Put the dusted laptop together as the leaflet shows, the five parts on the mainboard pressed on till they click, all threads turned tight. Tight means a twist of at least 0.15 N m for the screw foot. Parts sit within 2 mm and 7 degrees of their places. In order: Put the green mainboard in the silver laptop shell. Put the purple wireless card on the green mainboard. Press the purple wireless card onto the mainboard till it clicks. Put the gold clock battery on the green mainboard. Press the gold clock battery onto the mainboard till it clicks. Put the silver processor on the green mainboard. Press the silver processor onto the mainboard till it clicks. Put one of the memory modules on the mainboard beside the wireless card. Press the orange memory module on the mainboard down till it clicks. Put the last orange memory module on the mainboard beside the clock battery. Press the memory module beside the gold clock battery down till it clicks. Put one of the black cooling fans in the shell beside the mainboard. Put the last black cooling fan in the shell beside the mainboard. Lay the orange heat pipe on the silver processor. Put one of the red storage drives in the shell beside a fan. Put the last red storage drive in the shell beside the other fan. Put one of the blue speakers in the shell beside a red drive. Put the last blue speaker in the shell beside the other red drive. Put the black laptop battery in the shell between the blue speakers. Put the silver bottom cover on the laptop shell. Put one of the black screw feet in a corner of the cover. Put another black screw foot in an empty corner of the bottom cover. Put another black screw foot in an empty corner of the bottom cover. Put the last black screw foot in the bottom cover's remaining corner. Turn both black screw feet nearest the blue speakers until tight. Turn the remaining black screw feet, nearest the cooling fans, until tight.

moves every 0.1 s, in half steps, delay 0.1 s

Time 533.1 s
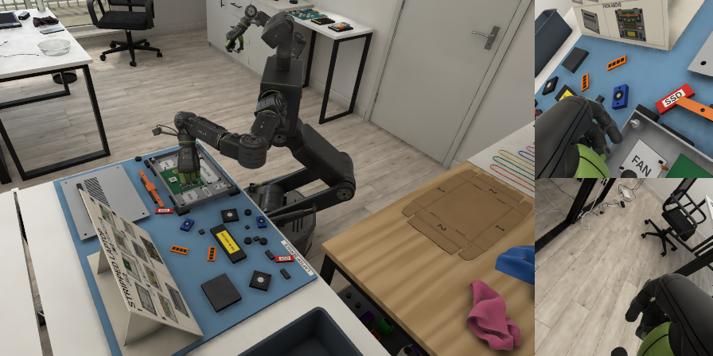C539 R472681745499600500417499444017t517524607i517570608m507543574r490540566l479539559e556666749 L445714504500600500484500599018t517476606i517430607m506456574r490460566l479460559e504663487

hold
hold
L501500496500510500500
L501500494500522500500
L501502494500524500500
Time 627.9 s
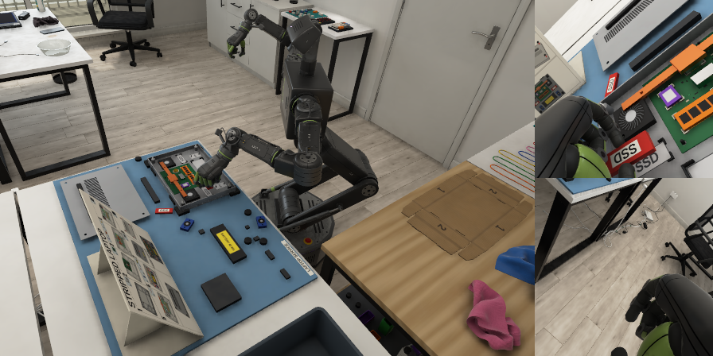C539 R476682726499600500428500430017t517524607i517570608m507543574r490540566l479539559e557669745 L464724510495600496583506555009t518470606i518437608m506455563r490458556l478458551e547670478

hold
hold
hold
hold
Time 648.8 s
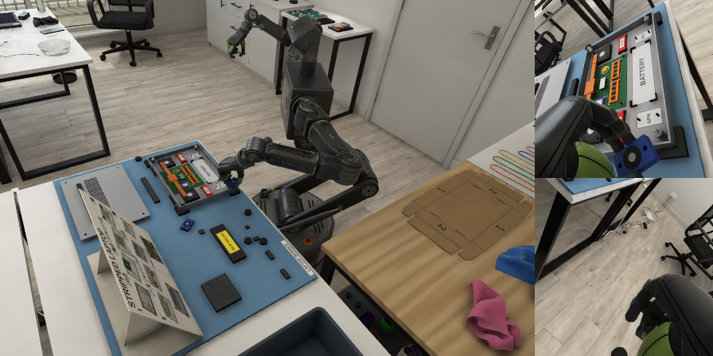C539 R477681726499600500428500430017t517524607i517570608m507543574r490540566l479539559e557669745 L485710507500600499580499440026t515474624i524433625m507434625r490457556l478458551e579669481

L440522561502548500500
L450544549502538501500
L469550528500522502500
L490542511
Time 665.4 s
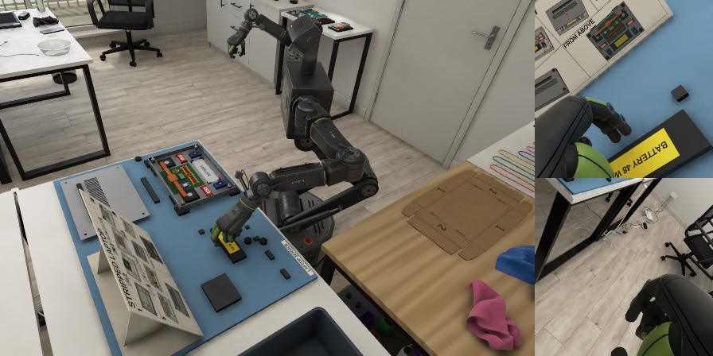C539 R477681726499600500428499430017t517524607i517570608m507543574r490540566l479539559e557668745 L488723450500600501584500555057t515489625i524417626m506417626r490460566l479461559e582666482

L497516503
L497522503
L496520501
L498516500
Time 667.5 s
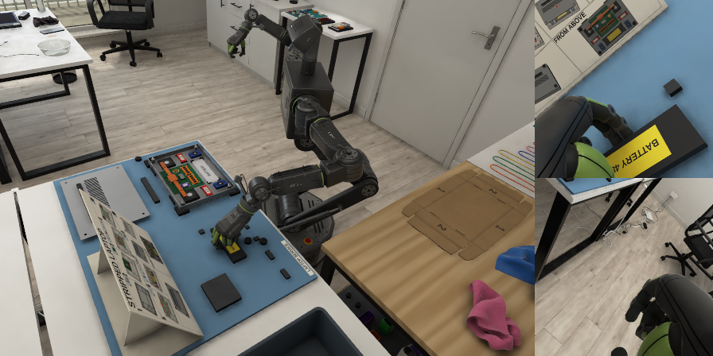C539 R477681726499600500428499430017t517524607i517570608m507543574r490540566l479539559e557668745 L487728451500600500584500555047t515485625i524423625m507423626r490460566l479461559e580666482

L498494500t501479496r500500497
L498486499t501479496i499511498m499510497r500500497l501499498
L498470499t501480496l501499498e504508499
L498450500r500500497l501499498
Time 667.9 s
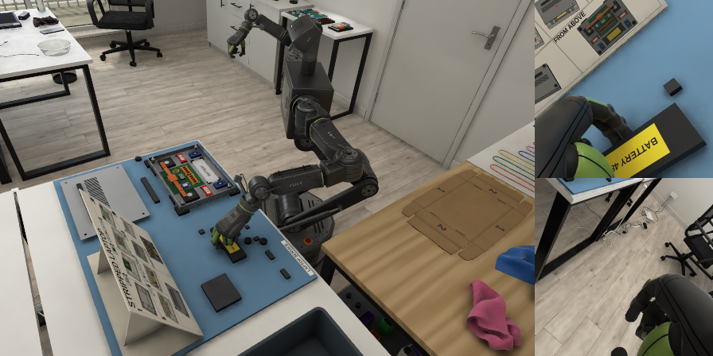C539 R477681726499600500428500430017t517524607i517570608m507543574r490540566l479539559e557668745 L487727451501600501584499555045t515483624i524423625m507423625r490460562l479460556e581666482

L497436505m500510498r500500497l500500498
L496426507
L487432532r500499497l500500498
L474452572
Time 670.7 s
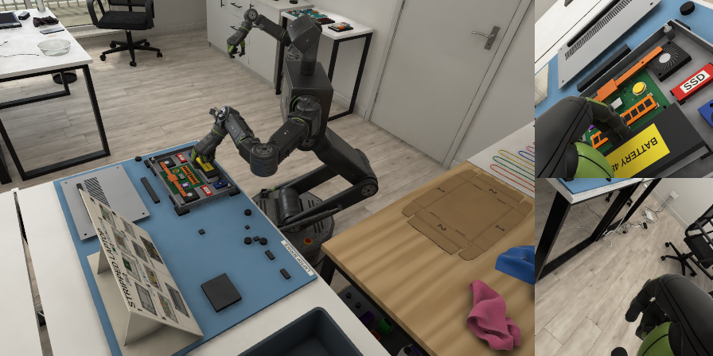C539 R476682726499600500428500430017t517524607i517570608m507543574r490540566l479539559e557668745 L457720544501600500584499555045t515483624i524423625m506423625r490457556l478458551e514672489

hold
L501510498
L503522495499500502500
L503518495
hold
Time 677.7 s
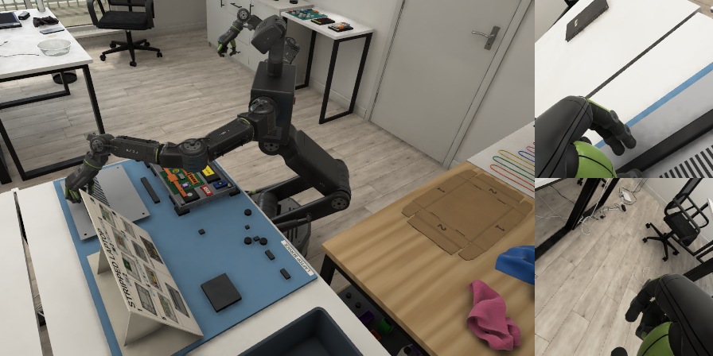C539 R463682727499600500417500444017t517524607i517570608m507543574r490540566l479539559e546668732 L360720486500600501583500555022t515471625i523435626m506434625r490460566l479461559e457672489

hold
hold
hold
L500498502
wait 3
L502510500
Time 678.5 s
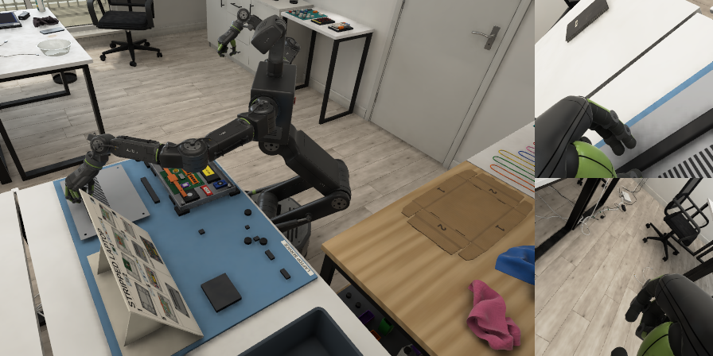C539 R463682727499600500417500444017t517524607i517570608m507543574r490540566l479539559e546668732 L360720486500600500583500555022t515471625i523435626m506434625r490460566l479461559e457672489

L502520500500502500500
L502522500
L502518500
L500510500
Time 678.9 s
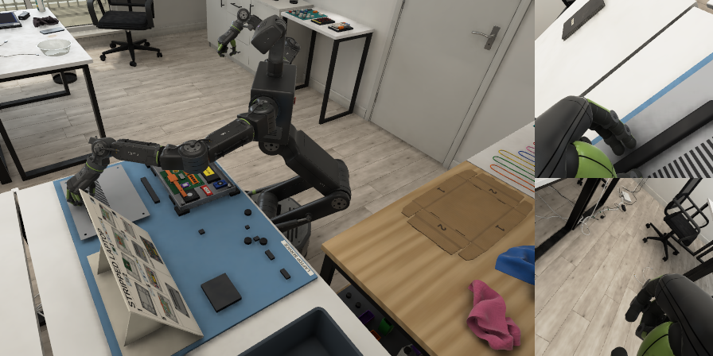C539 R463682727499600500417500444017t517524607i517570608m507543574r490540566l479539559e546668732 L360724487500600500584500555022t515471625i523435626m506434625r490460566l479461559e457674489

hold
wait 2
Lt500494500i500506500m500504500
hold
Lt500493500i500506500m500505501
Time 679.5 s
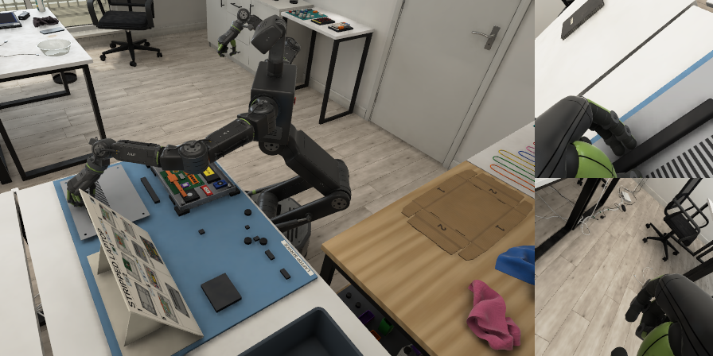C539 R463682728499600500417500444017t517524607i517570608m507543574r490540566l479539559e546668732 L360724487500600501584500554018t515470625i524438626m506436625r490460566l479461559e457674489

Lt500494499i500501499m500505500
Lt500499499m500505500
Lt501493498i499506499m500503499
Lt502483494i498511497m500506496r500500498l500500498
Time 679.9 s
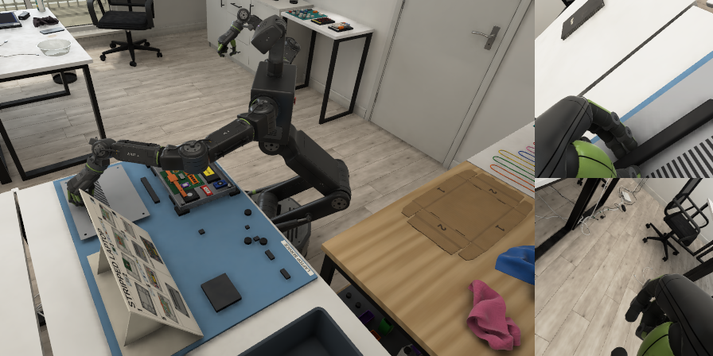C539 R463682728499600500417500444017t517524607i517570608m507543574r490540566l479539559e546668732 L360724487500600500584500555014t515468625i524439625m506440626r490460566l479461559e457674489

Lt503474490i498514495m499510494r500500497
L502498500t503472489i498514494m499511494l501500497
L502492500t503473489i498514495r500500497
L502482500r500500497l501499497
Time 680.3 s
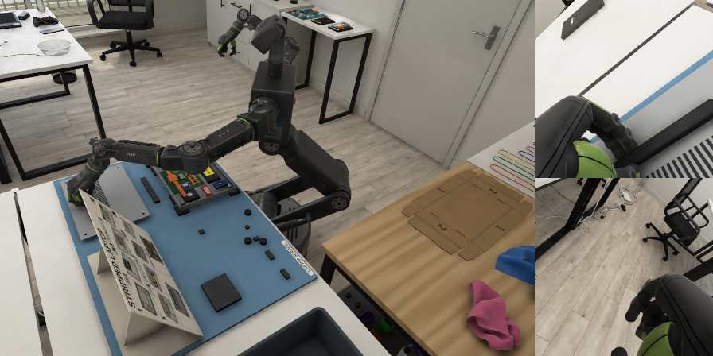C539 R463682727499600500417500444017t517524607i517570608m507543574r490540566l479539559e546668732 L360724487500600500584500555010t515466624i524441625m506440625r490460563l479461556e457674489

L500472500
L500464500r500500497l500500498e498482500
Re502500501 L500456500l500500498e496478501
L500452500r500499497
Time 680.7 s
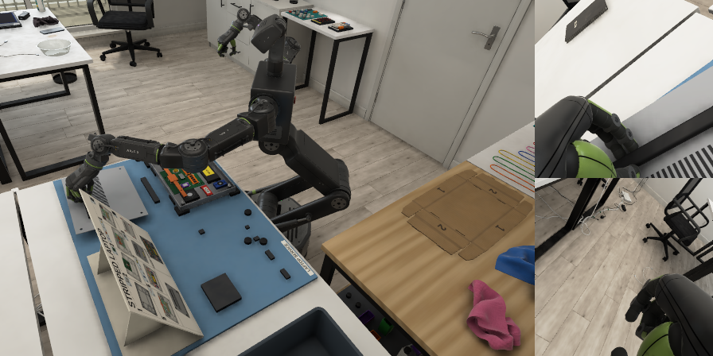C539 R463681727499600500417500444017t517524607i517570608m507543574r490540566l479539559e547668732 L360719487500600500584500555011t514466625i524441626m506440625r490460560l479460554e457672489

L502456500500500498500
L502460500l500499498
L502474501
L500484500r500499499
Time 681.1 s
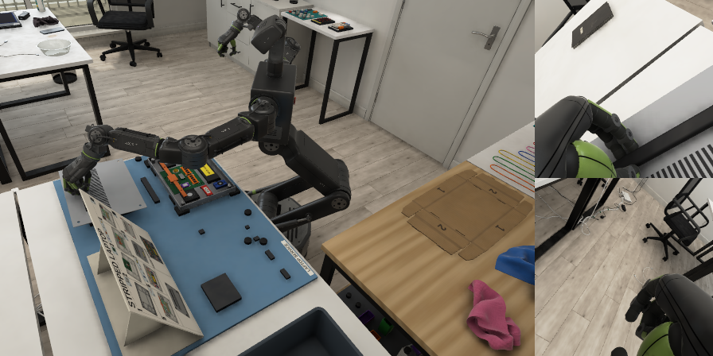C539 R463682727499600500417500444017t517524607i517570608m507543574r490540566l479539559e546668732 L360710487500600500584500555011t514466625i524441626m506440625r490459557l478459552e457668489

L500492500
hold
Lm500510496r499499499l500499500
hold
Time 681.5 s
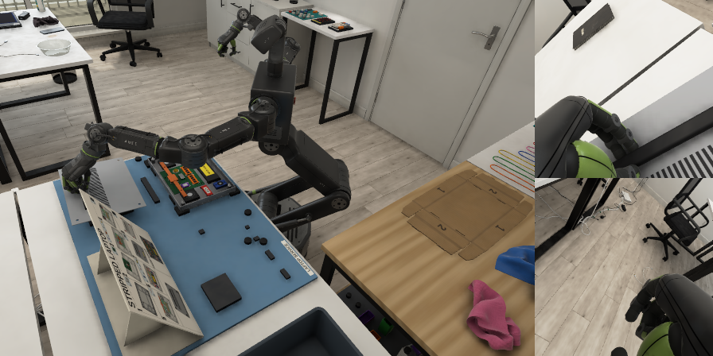C539 R463682727499600500417500444017t517524607i517570608m507543574r490540566l479539559e546668732 L360710487500600500584500555011t514466625i524441626m506440625r490458557l478459551e457668489

L507496504
L517492510
L531486517
L541480525
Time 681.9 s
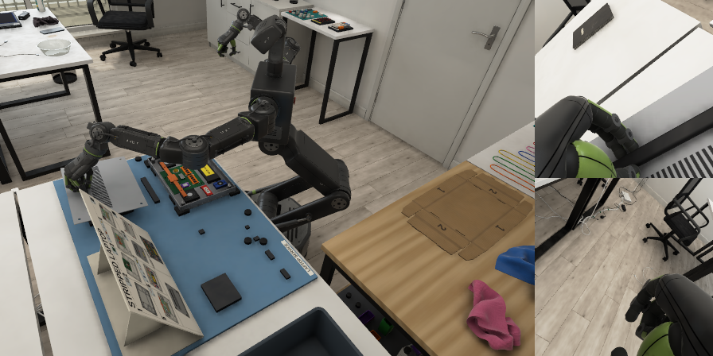C539 R463682727499600500417500444017t517524607i517570608m507543574r490540566l479539559e546668732 L362709488500600500584500555011t514466625i524441626m507440625r490458556l478458551e458668488

L549478534
L557476540
L564474545
L569472548
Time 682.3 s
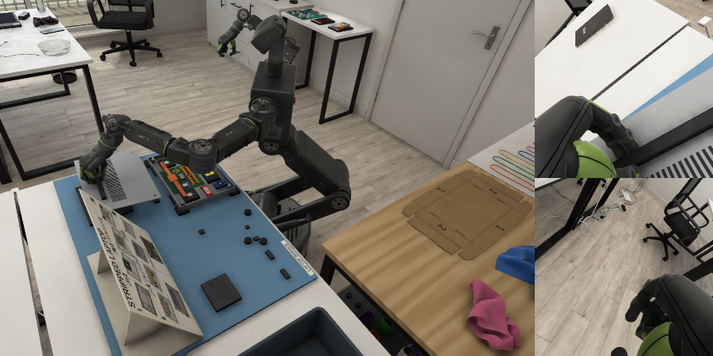C539 R463682727499600500417500444017t517524607i517570608m507543574r490540566l479539559e546668732 L373705496500600500584501555011t514466625i524441626m507440625r490458556l478458551e465667483

L566472546t505473489r500499499
L561474539e525490486
L550480531e520488489
L539484528
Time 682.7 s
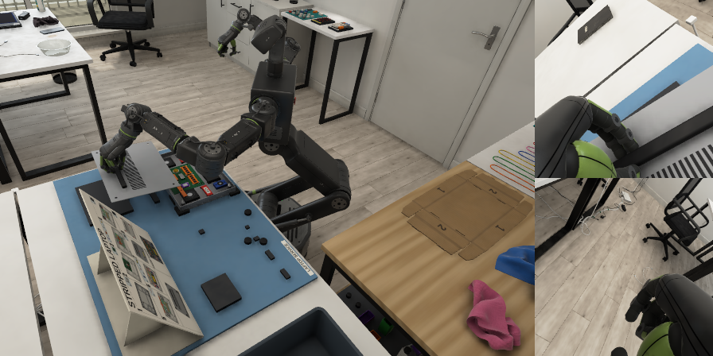C539 R463682727499600500417500444017t517524607i517570608m507543574r490540566l479539559e546668732 L388699506499600500584501555011t515466625i524441626m507441625r490457556l478458551e473665477

L528488522
L520490514
L512492506
hold
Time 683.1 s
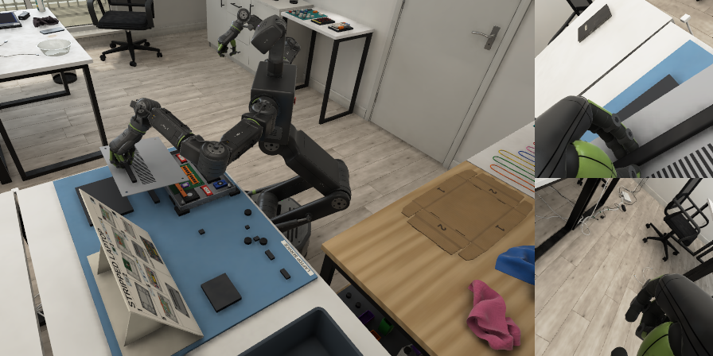C539 R463682727499600500417500444017t517524607i517570608m507543574r490540566l479539559e546668732 L393698509500600500584500555011t515466625i524441626m507440625r490457556l478458551e475665477

hold
hold
B499499504
L500498500 B495497516
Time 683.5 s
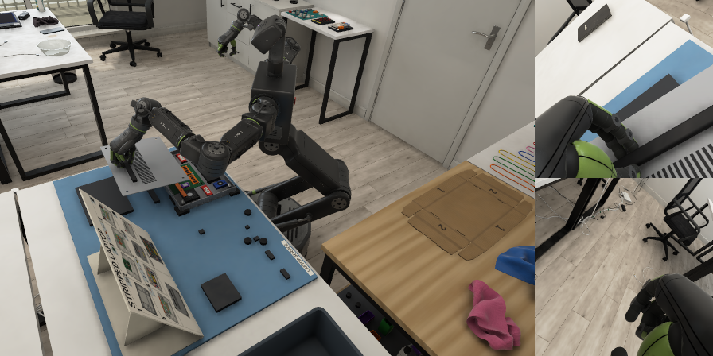C539 R463682727499600500417500444017t517524607i517570608m507543574r490540566l479539559e546668732 L393698509500600500584500555011t515466625i524441626m507441625r490457556l478458551e475665477

B489494534
B485491550
B482488560
B480487565
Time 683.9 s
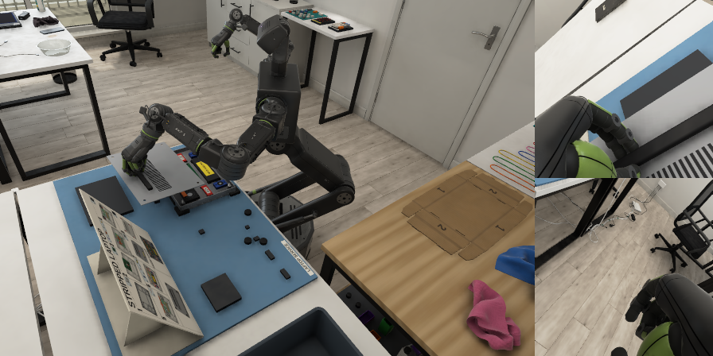C539 R454681722499600500424500435017t517524607i517570608m507543574r490540566l479539559e538668735 L409698497500600500577500564011t515466625i524441626m507441625r490457556l478458551e490665474

B480488564
B482489558
B486491548
B490494533
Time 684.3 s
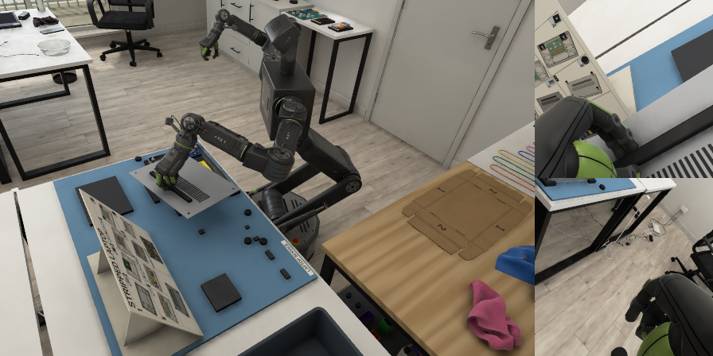C539 R441681710499600500439499421017t517524607i517570608m507543574r490540566l479539559e518668740 L442697481500600500563500578011t515466625i524441626m507441625r490457556l478458551e529665475

B495497516
hold
hold
hold
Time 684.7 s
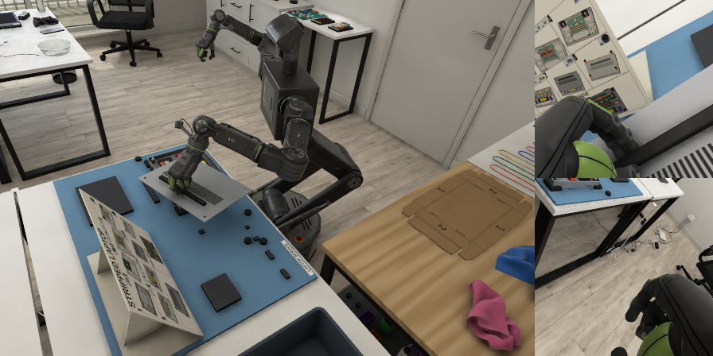C539 R439682708499600500441500419017t517524607i517570608m507543574r490540566l479539559e516668740 L447697479500600500561500580011t515466625i524441626m507441625r490457556l478458551e535665476

hold
hold
L497500513502502500500t505472489
L490504529502506500500
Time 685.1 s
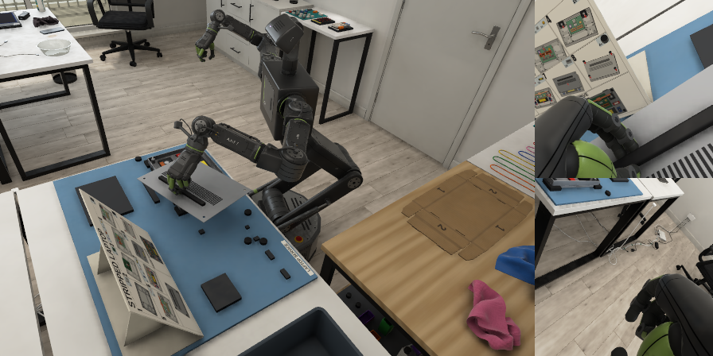C539 R439682708499600500441500419017t517524607i517570608m507543574r490540566l479539559e516668740 L446698479500600500561500580011t515466625i524441626m507441625r490457556l478458551e534665476

L485506542501510498500
L482508554501512498500
L477512567501514498500
L475514576503516497500
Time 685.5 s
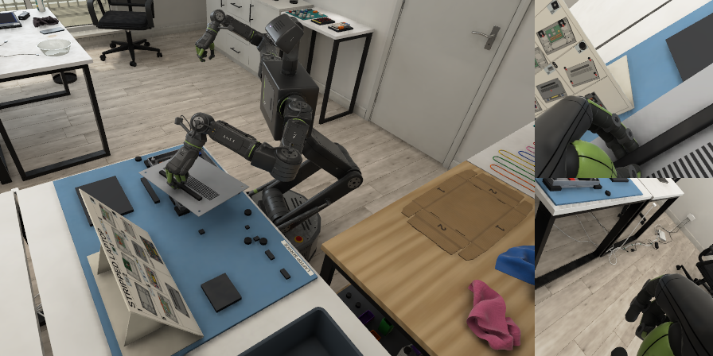C539 R439682708499600500441500419017t517524607i517570608m507543574r490540566l479539559e516668740 L443700489501600501566499575010t516466625i524441626m507440625r490457556l478458551e530665477

L472514583503518497500
L473514584504518499500e450498516
L473516584503518497500e450500516
L472516583503518497500e445500521
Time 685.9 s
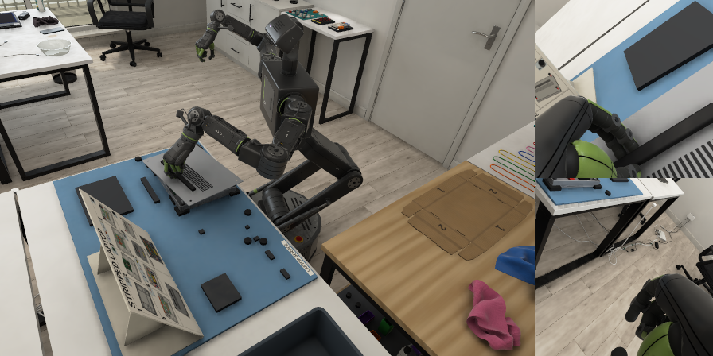C539 R439682708499600500441500419017t517524607i517570608m507543574r490540566l479539559e516668740 L437704508503600502576496565010t516466625i524441626m507441625r490457556l478458551e520666479

L474520574503516497500
L480522562503514497500
L486528544502510500500
L492530527502506500500
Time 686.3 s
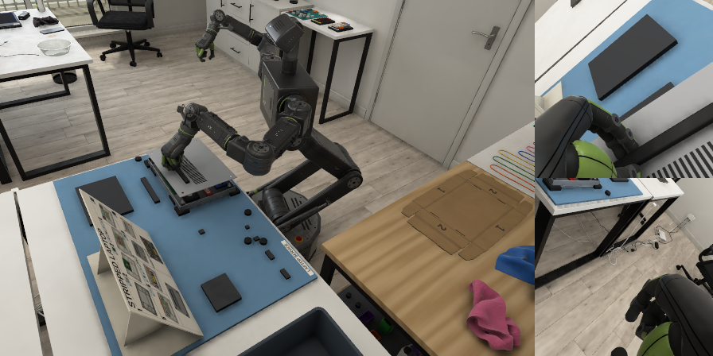C539 R439682708499600500441500419017t517524607i517570608m507543574r490540566l479539559e516668740 L432708523505600503583494556010t516466625i524441626m507440625r490457556l478458551e509667484

L496526511
L500518502
L502508500
hold
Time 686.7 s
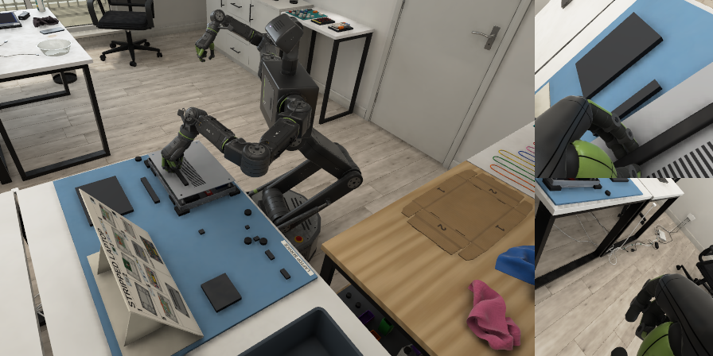C539 R439682708499600500441500419017t517524607i517570608m507543574r490540566l479539559e516668740 L432714526505600504584493554010t516466625i524441626m507440625r490457556l478458551e507670485

hold
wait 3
L501498496
hold
hold
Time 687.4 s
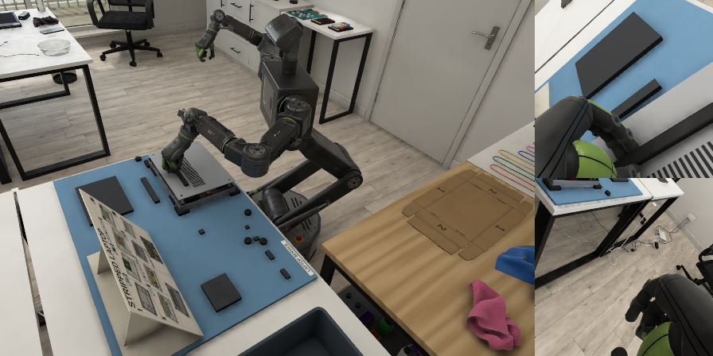C539 R439682708499600500441500419017t517524607i517570608m507543574r490540566l479539559e516668740 L432714526505600504584494555010t516466625i524441626m507440625r490457556l478458551e507670485

hold
L500500498504500501500
L501504496507498503500
L501508496507496503500
L501510498
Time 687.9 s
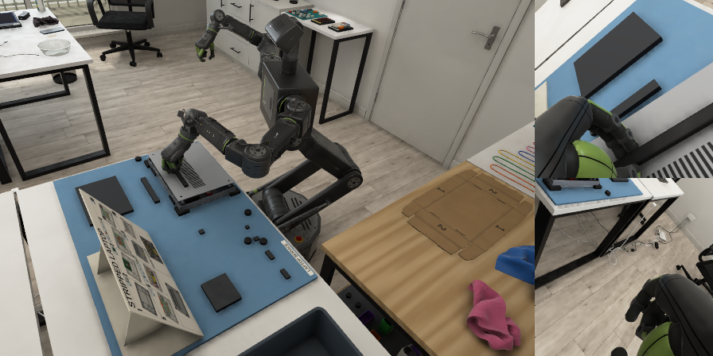C539 R439682708499600500441500419017t517524607i517570608m507543574r490540566l479539559e516668740 L431715525504600506583493555010t516466625i524441626m507440625r490457556l478458551e508670484

L502508500
L502502500502500500500
hold
hold
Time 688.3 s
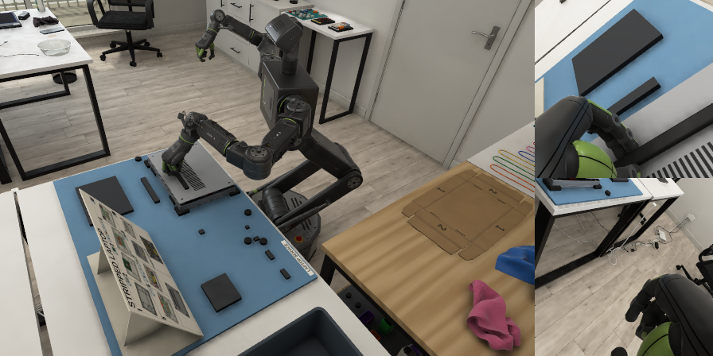C539 R439682708499600500441500419017t517524607i517570608m507543574r490540566l479539559e516668740 L431717525503600508583493556010t516466625i524441626m507440625r490457556l478458551e509671484

L501502498
L501506498502498500500
L501508498
L500508498
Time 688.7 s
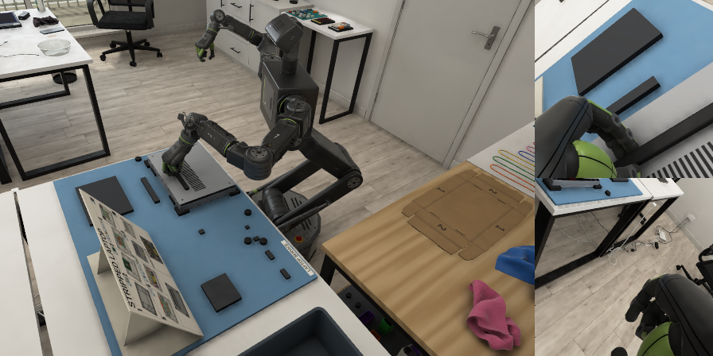C539 R439682708499600500441500419017t517524607i517570608m507543574r490540566l479539559e516668740 L432718525503600509582492556010t516466625i524441626m507440625r490457556l478458551e509672484

L500510498
L502510500
L502506500
hold
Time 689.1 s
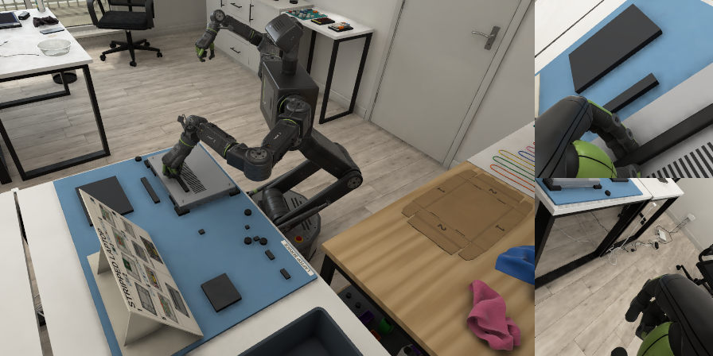C539 R439682708499600500441500419017t517524607i517570608m507543574r490540566l479539559e516668740 L431720525503600509582492556010t516466625i524441626m507440625r490457556l478458551e509673484

hold
Lt503478492i498510496m499507497
Lt501492498i499503499m500502499
Lt500501500i500499500m500499500
Lt500503500i500497500m500497500
Lt500504499i500495500m500495500
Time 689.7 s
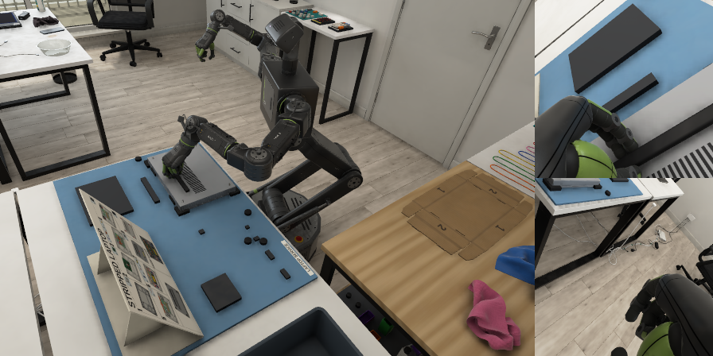C539 R439682709499600500441499419017t517524607i517570608m507543574r490540566l479539559e516668740 L431720525503600509582492556013t515468625i524440626m507440625r490457556l478458551e509673484

hold
Lt500502500
Li500496501m500497501
L500498498
L498482499i501496501
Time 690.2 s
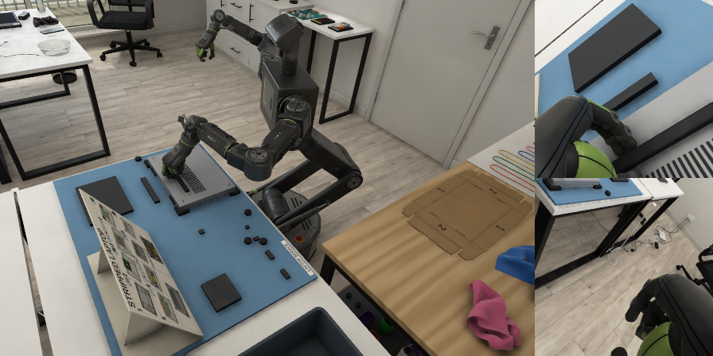C539 R439682709499600500441499419017t517524607i517570608m507543574r490540566l479539559e516668740 L432720525503600509582492556020t515472625i524437625m507436624r490457556l478458551e509673484

L493464504500502500500
L468454522498512500500i500500499m500502500r500502504l501502502e469478516
L440456541497524503500t500499500i499502500r500501504l500501503e447474529
L417474558497532503500i499502500r500502507l501502506
